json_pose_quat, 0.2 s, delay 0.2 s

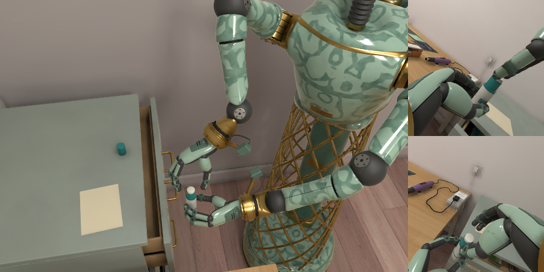R 485 -146 196, 34 18 -92, 64 -76 9, 42, tips 13 13 105, 18 67 106, 3 67 105. L 491 -143 130, 12 -98 -16, -99 -11 -5, 19, tips 13 -22 104, 17 -54 105, 4 -55 105. Camera 853 162 894, -54 -40 -74, -59 81 -1
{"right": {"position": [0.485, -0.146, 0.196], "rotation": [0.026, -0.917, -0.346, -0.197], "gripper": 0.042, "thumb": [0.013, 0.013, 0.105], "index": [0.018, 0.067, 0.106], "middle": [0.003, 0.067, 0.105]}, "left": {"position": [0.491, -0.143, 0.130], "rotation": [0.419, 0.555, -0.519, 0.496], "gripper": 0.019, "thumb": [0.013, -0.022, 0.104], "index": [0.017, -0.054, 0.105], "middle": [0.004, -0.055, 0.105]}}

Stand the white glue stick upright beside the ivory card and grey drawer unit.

{"right": {"position": [0.488, -0.147, 0.161], "rotation": [0.025, -0.914, -0.346, -0.212], "gripper": 0.028, "thumb": [0.013, 0.019, 0.105], "index": [0.018, 0.059, 0.106], "middle": [0.003, 0.059, 0.105]}, "left": {"gripper": 0.004, "thumb": [0.014, -0.036, 0.100], "index": [0.017, -0.045, 0.102], "middle": [0.004, -0.050, 0.104]}}
